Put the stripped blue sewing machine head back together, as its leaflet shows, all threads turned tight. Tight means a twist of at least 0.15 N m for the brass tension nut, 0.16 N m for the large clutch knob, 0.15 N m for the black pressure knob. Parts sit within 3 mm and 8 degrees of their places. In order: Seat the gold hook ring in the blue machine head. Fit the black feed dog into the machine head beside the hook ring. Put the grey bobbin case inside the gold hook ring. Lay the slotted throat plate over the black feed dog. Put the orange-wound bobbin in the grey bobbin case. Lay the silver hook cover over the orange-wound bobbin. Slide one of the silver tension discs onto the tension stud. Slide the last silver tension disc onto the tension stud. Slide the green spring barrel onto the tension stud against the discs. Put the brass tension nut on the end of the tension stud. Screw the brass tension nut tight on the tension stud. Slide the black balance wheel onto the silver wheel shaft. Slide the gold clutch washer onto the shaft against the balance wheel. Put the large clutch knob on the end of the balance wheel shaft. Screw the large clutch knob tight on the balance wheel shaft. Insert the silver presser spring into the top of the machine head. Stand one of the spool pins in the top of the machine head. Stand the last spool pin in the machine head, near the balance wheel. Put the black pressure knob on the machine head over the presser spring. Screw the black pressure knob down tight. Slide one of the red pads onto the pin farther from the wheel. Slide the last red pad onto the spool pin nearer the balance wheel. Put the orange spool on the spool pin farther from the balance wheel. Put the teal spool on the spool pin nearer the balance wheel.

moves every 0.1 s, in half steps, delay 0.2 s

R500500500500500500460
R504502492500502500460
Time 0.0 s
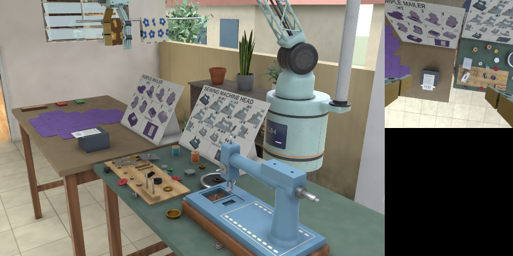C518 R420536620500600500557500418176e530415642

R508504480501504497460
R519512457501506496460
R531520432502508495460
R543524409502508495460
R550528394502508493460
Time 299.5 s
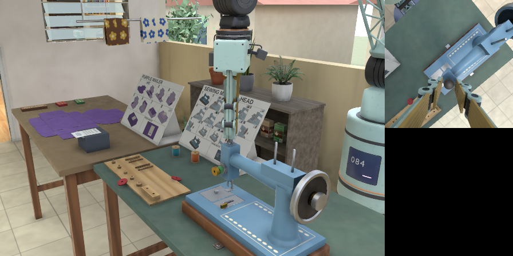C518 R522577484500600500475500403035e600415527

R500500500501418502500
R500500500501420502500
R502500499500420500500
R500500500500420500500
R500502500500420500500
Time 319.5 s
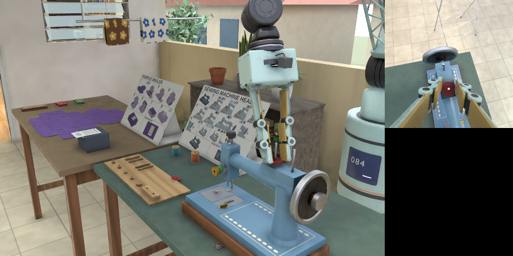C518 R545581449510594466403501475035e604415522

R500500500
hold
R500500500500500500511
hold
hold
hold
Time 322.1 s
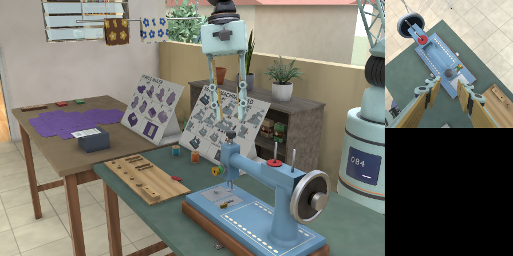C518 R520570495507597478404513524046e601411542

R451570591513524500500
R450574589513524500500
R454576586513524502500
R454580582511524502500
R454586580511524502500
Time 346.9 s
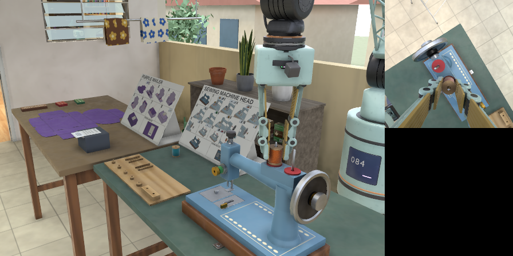C518 R545579450500600500400500510033e610416510

hold
R500496500
R500486500
R500474500
R500458500
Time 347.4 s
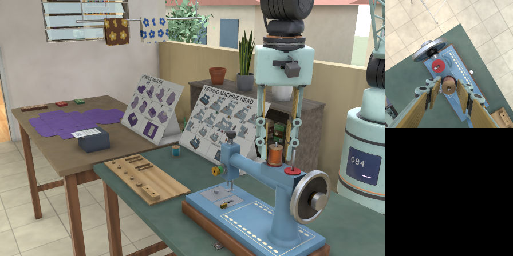C518 R545579450500600500400500510044e611416510

R500446500
R499436503500504500500
R496432512500508500500
R480446547501520497500
R463466583501528497500
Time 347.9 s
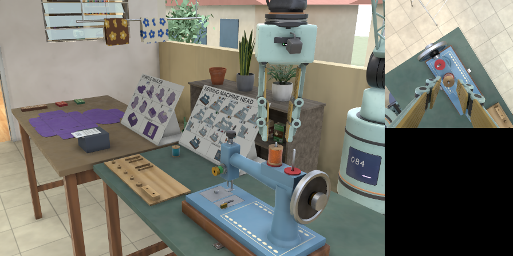C518 R545565450499600499401499512044e616412514

R452492606499530498500
R452508612500528500500
R452520612503524501500
R451526610504522501500
R454530611504522501500
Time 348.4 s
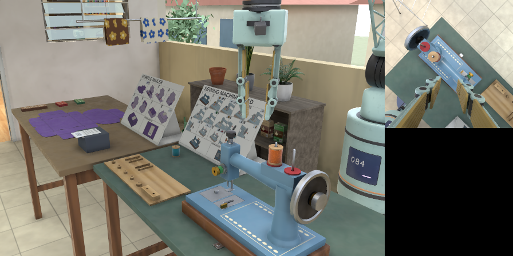C518 R535560473500600498406501535044e615408527

R454532611504522501500
R455536609504520501500
R455538609505520502500
R453540607503520503500
R454540607503518503500
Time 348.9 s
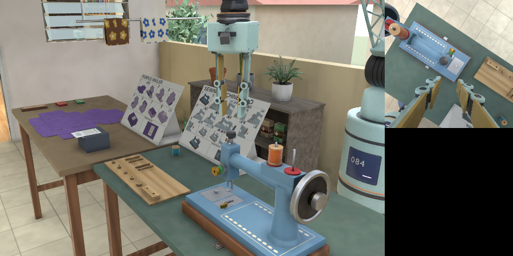C518 R523569502501600498415502552044e607409538

R453544607505518502500
R454546607505518502500
R456546606505520502500
R456548604505520502500
R456548604503518503500
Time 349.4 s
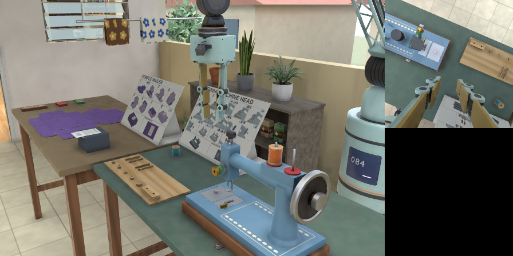C518 R510580530501600498425502566044e594413550

R454552605503518503500
R456552604505518502500
R455554602505518502500
R457556602503520503500
R455556602503520503500
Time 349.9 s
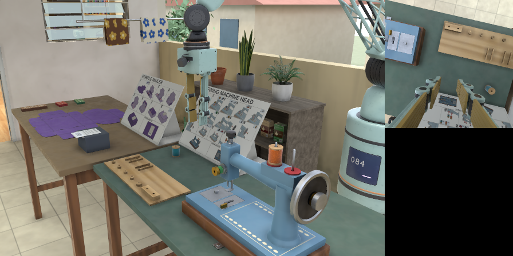C518 R499592558501600498438502578044e580421562

R457560602505520502500
R456564600505520502500
R459566597503520503500
R459568595503520503500
R461572588503522503500
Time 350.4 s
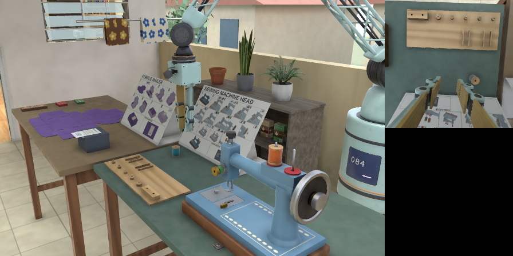C518 R487607584501600498453502588044e566433577

R466572578503522503500
R474566560506518504500
R483558542506516504500
R491544522503512503500
R495530510503508503500
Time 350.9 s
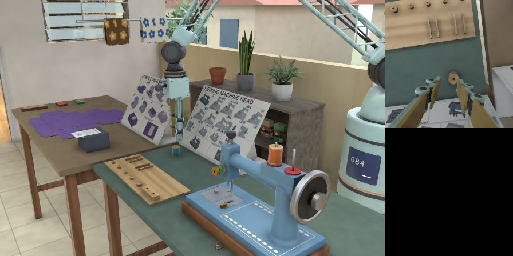C518 R479625604502600498470502595044e553449591

R498514501
hold
hold
R500500500
R500502500
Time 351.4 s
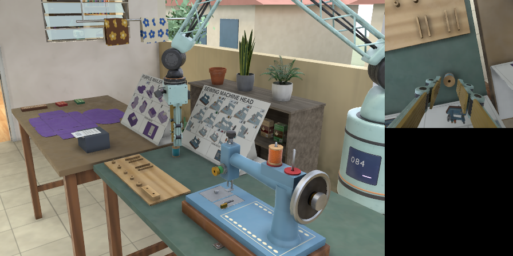C518 R478630606501600500475500597044e549453593

R498510501
R496520499
R496528499
R500530500
R500530500
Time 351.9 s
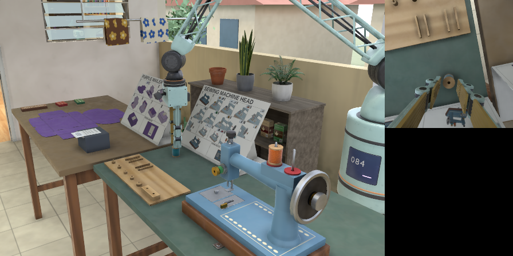C518 R477633606500600500475500597044e548454593

R500528500
R500524500
R500518500
hold
hold
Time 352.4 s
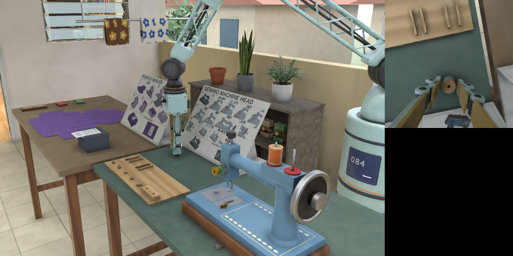C518 R477640606500600500475500597044e545459594

hold
hold
R500502500500500500482
hold
R500500500
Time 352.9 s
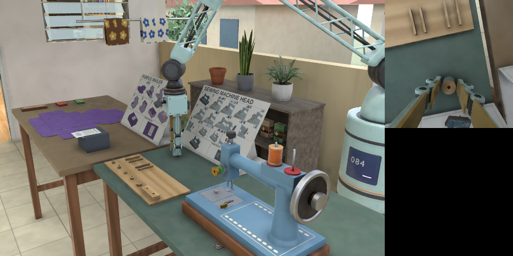C518 R477641606500600500475500597044e544460594

hold
R500498500
R500488500
R501470497500500500490
R504442492500494500500
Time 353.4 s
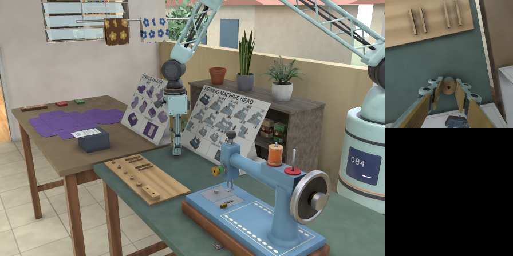C518 R477641606500600500475500597033e544460594

R509422482500488500500
R521412457499482498500
R531414432499478498500
R540420414501476496500
R543426409499478496500
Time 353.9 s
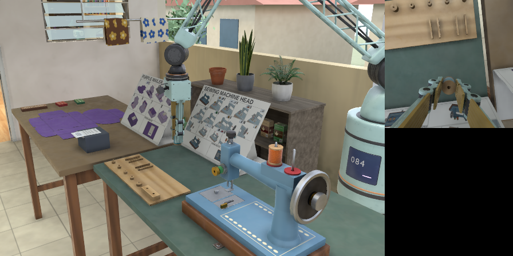C518 R479626602499600500467500595033e553448590

R543432405499480496500
R545434404499480496500
R546438401499480496500
R546442401496482495500
R547442399496482495500
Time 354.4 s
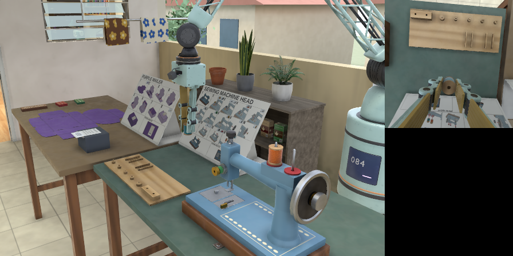C518 R492604575498600502448498585033e568431574

R547444399496482495500
R547446397497482497500
R547448397497482497500
R549448396497482497500
R548450394497482497500
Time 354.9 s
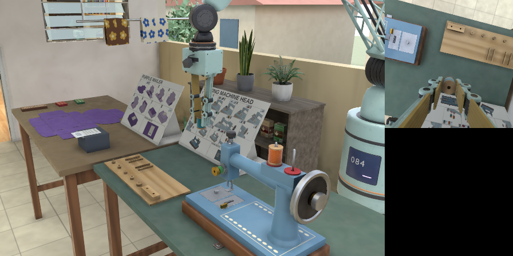C518 R503591552499600501436498577033e583419559

R548452394496482495500
R548454394496482495500
R548454394497482497500
R550456394497482497500
R552456393497480497500
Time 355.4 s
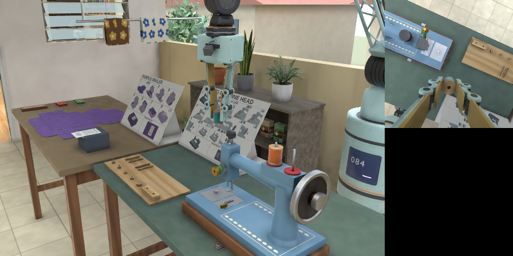C518 R516577524499600501424498565033e599411547

R549458392497480497500
R549460392497482497500
R549462392497482497500
R549464392496480495500
R551466389496480495500
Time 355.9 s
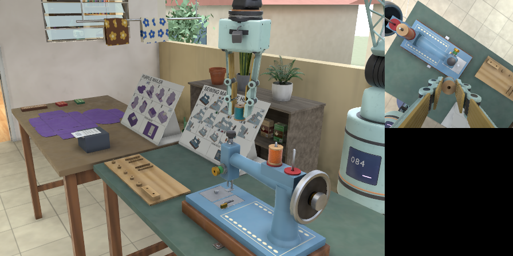C518 R531565494498600502413498549033e612407537

R550470387497478497500
R552472387497478497500
R552478387495476498500
R551486389495476498500
R544502402497474497500
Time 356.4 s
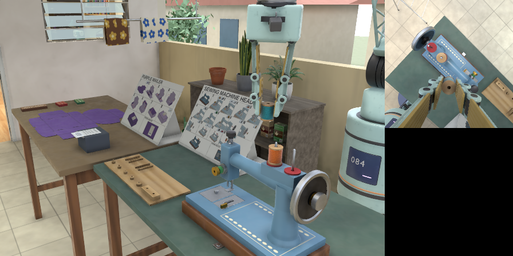C518 R544556465499600502405498531033e621406526

R534518422497476497500
R521534450495482498500
R511538477495488498500
R502534493
R497526499497498499500
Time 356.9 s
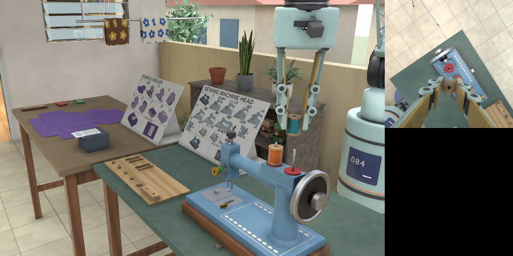C518 R554560445500600502401500512033e623409515

R498514501
hold
hold
R499502485498500501500
R499506473
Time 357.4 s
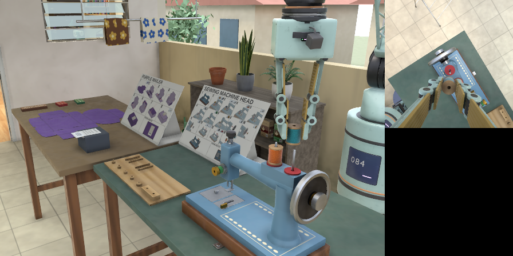C518 R554564445500600500401500510033e620410513

R498508469498500501500
R497506473
R497502486496500501500
hold
hold
